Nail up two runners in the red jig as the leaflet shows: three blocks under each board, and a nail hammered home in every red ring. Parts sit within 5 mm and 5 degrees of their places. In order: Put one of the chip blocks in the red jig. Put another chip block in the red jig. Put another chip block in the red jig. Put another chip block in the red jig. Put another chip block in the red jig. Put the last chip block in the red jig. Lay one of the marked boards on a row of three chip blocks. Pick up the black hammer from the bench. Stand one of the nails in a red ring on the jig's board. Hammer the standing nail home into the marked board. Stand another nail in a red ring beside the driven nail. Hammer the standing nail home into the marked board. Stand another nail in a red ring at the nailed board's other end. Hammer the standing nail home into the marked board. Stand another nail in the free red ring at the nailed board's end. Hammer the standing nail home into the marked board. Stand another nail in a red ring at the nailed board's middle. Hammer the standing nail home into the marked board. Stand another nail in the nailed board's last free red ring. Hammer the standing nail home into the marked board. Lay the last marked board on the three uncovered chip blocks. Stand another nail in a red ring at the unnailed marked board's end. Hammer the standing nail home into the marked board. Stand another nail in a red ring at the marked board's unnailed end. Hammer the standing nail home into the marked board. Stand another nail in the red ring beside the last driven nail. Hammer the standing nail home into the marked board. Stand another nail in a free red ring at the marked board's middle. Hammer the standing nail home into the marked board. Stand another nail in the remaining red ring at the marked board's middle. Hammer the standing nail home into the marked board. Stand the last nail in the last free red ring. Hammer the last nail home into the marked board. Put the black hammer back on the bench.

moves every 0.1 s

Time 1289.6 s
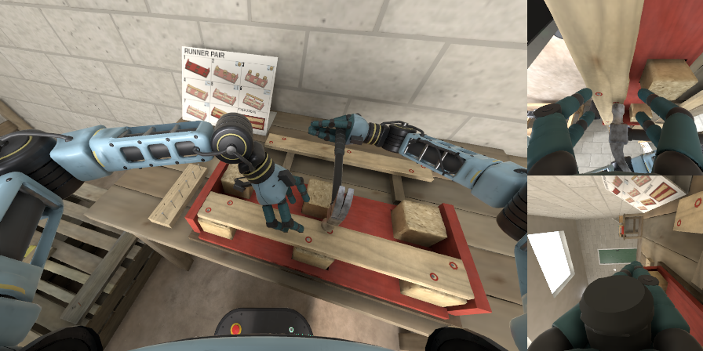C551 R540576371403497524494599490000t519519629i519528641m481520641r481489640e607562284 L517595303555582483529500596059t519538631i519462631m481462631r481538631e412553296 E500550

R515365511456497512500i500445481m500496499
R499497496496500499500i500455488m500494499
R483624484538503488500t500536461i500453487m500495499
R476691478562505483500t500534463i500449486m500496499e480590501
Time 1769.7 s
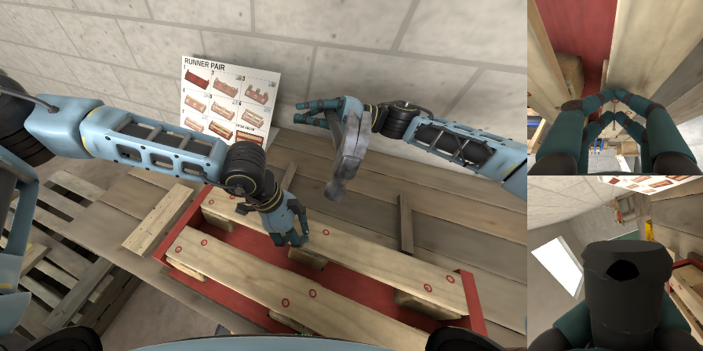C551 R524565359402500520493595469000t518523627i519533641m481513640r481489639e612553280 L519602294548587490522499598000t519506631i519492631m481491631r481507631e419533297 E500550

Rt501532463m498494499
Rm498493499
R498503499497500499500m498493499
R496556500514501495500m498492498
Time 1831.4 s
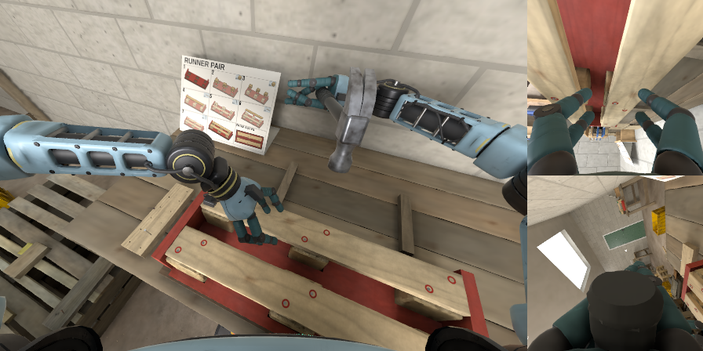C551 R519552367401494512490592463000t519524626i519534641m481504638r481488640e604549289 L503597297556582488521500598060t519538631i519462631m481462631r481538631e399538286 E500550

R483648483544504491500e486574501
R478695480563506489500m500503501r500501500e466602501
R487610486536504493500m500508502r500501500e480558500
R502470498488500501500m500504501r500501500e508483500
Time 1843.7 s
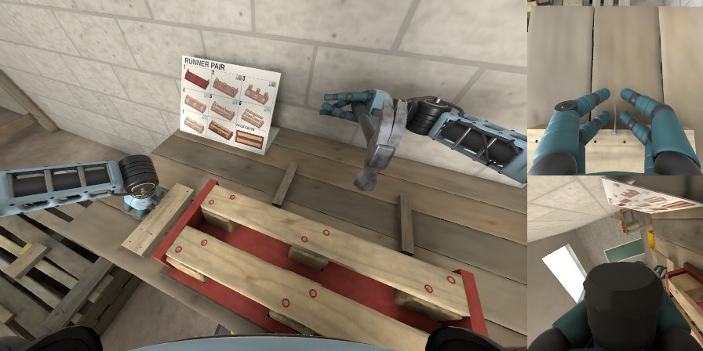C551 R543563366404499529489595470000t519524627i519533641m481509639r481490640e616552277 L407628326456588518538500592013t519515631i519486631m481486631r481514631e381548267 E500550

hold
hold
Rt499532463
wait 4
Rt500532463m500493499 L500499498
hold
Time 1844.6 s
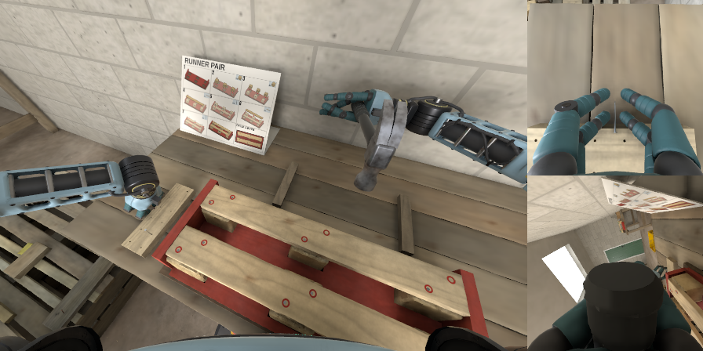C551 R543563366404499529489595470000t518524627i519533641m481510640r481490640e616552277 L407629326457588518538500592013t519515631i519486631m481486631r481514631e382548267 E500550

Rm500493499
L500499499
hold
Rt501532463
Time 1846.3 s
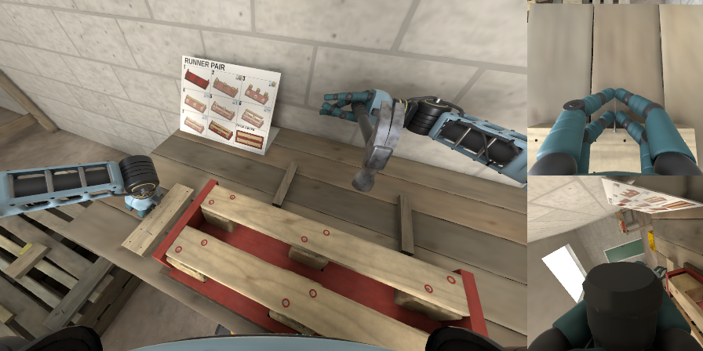C551 R543563366404499529490595470000t519524627i519533641m481509639r481490640e616552277 L407629326457588518538500592000t519506631i519493632m481492632r481508632e381548267 E500550

Rm500492498
Li500501499
hold
Lt500499500
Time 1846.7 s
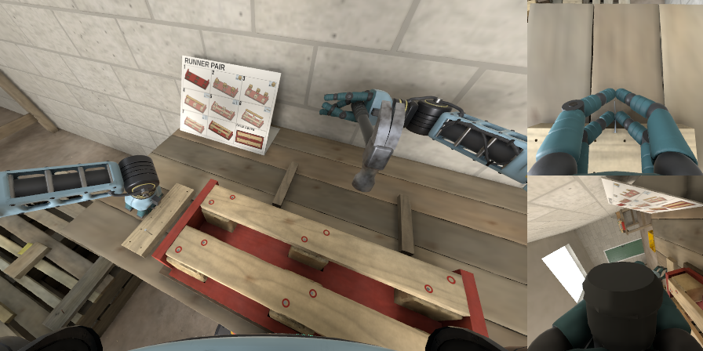C551 R543563366404499529490595470000t519524627i519533641m481509639r481490640e616552277 L407629326457588518538500592000t519508631i519493631m481492631r481508631e382548267 E500550

L499499499
L499497500
L498494500
Rt499532463m500492499 L498491500
L497489500
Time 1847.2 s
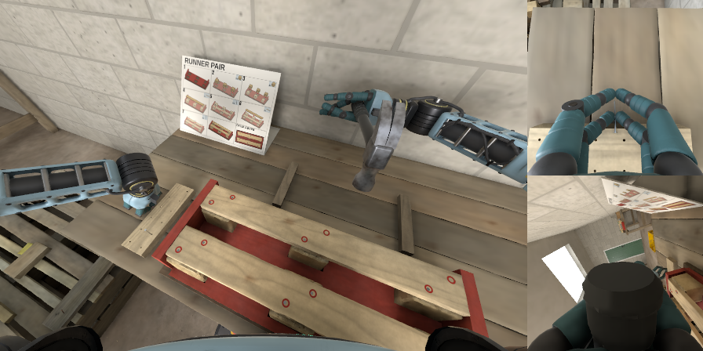C551 R543563366404499529490595470000t518524627i519533641m481510640r481490640e616552277 L407627326457588517538500592000t519507631i519493631m481492631r481508631e381548266 E500550

Rm500494499 L497488500
Rm500494499 L497490500
Rm500491498
L499497499
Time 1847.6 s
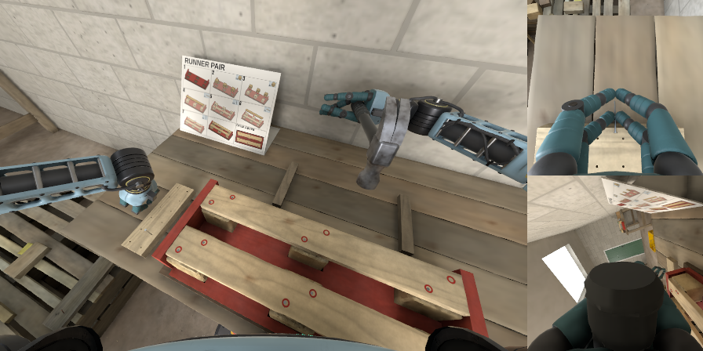C551 R543563366404498529489595470000t518523627i519533641m481513640r481490640e616552277 L406624327457588518538500592000t519507631i519493631m481492631r481508631e381547265 E500550

Rt500532463m500490498
hold
hold
Rt501532463 L501496500499500497500
L504491502497500493500
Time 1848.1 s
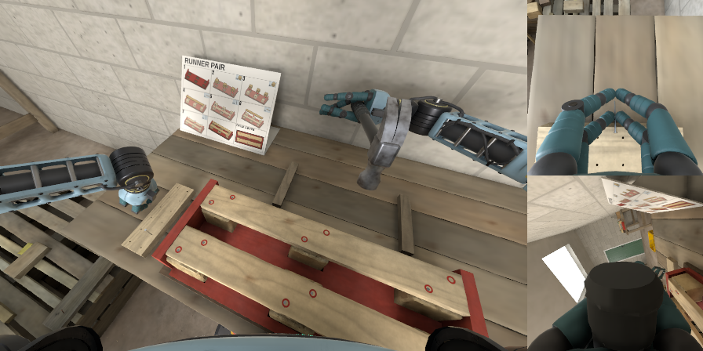C551 R543563366404498529489595470000t519523627i519533641m481514640r481490640e616552277 L406623327458589517538500592000t519507631i519493631m481492631r481508631e380547265 E500550

L508484504495499487500
L511478506493499483500
Rm500488497 L513474507492500480500
L514473508491500479500
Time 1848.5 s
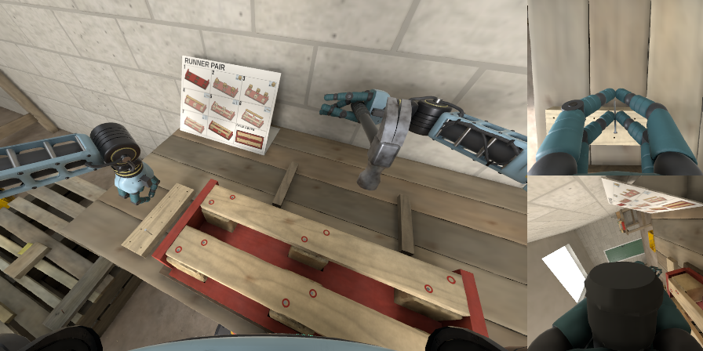C551 R543563366404498529489595470000t519523627i519533641m481511640r481490640e616552277 L411616329477597509538500593000t519507631i519493631m481492631r481508631e380545263 E500550

L514473508491500478500
L515473508491500478500
L514473508491500478500
Rm500491498 L514473508491500479500
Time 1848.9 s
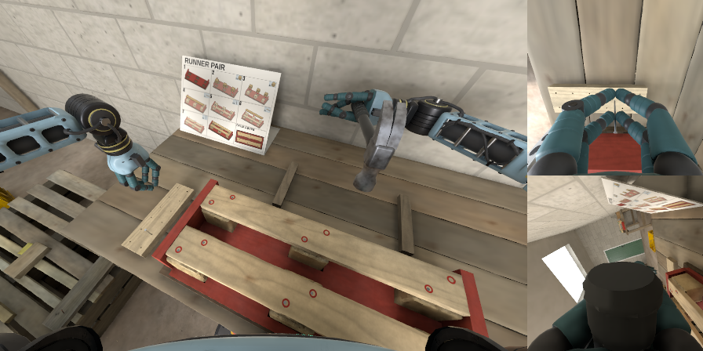C551 R543563366404499529489595470000t519524627i519533641m481509639r481490640e616552277 L416607332504600498537500593000t519507631i519493631m481492631r481508631e380544264 E500550

Rt500532463 L515474507491500479500
L517476506492500480500
Rm500492498 L524479501493500482500
L533483495495499485500e505497508
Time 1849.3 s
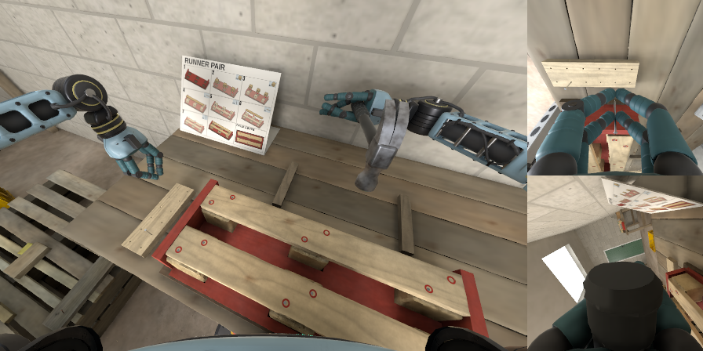C551 R543563366404499529489595470000t519524627i519533641m481509639r481490640e616552277 L424598334527596489538500593000t519507631i519493631m481492631r481508631e382543267 E500550

L544489488497498490500e504494505
L554493482498497494500e504494505
L560497478499497496500
L562498476499497496500
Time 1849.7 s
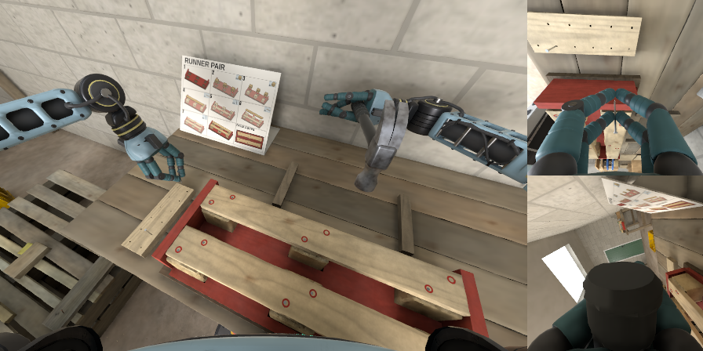C551 R543563366404498529489595470000t519524627i519533641m481509639r481490640e616552277 L443596329534593488535500594000t519507631i519493631m481492631r481508631e384541269 E500550

L563499475499497497500
L563498475500497497500
Rt499532463 L563498475500497497500
L563498475500497496500e519491521
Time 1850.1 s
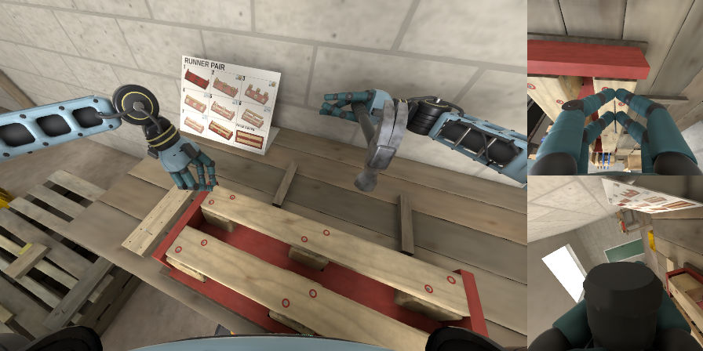C551 R543563366404498529489595470000t518524627i519533641m481509639r481490640e615552277 L465595321537592489531499595000t519507631i519493631m481492631r481508631e387540275 E500550

L563498475499497496500
L563498475499497496500
L562499475500497497500
Rt500532463 L562499475500497497500
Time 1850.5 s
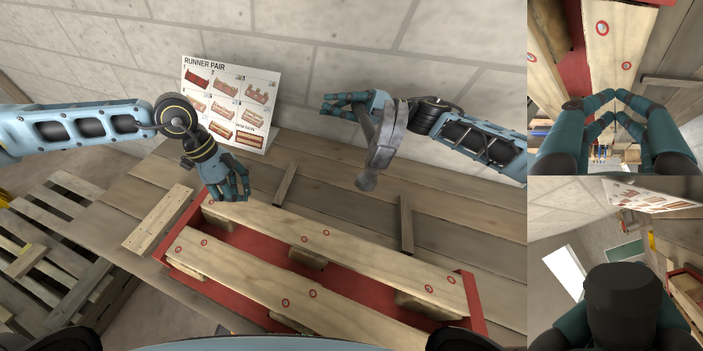C551 R543563366404498529489595470000t518524627i519533641m481509639r481490640e615552277 L487595314541591489528499596000t519507631i519493631m481492631r481508631e396536283 E500550

Rm500493499 L562498475500496496500
L563498475500496496500
Rm500493499 L563498475500497496500e546489523
L562499476500497496500
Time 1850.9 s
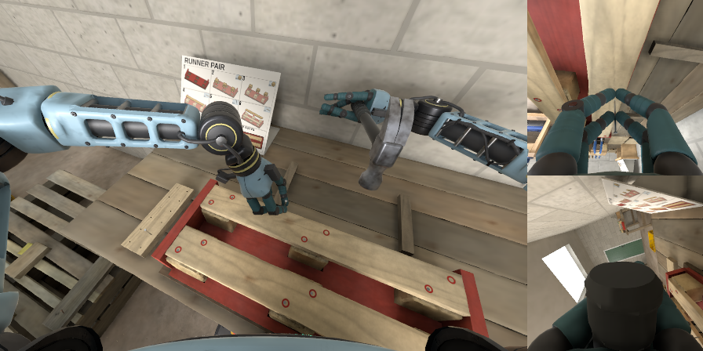C551 R543563366404498529489595470000t518523627i519533641m481513640r481490640e615552277 L510594306544589490524499597000t519507631i519493631m481492631r481508631e410533293 E500550

Rt501532463m500490498 L560500476500497496500
L555502478
L544509481500498497500
L532514485
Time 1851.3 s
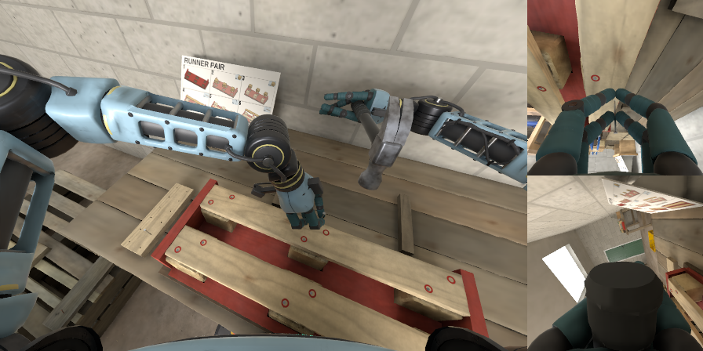C551 R542563366404498529489595470000t519523627i519533641m481513640r481490640e615552277 L528596300546588491521499598000t519507631i519493631m481492631r481508631e426530298 E500550

L517513491
Rm500488497 L506507495501500499500
hold
L499500498
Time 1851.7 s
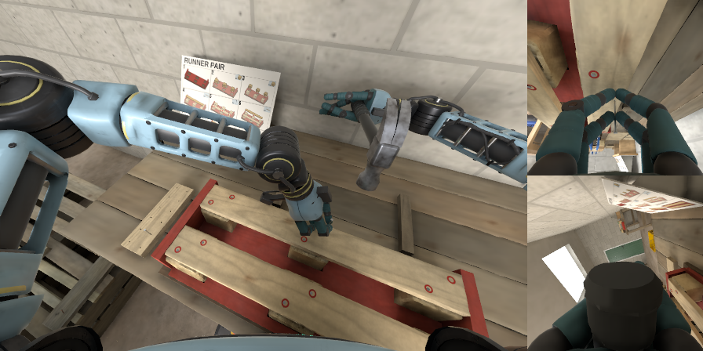C551 R542563366404498529489595470000t519523627i519533641m481510640r481490640e615552277 L531599298547588491521498598000t519507631i519493631m481492631r481508631e431531299 E500550

hold
Rm500493498
hold
Rt500532463m500493498
Rm500491498
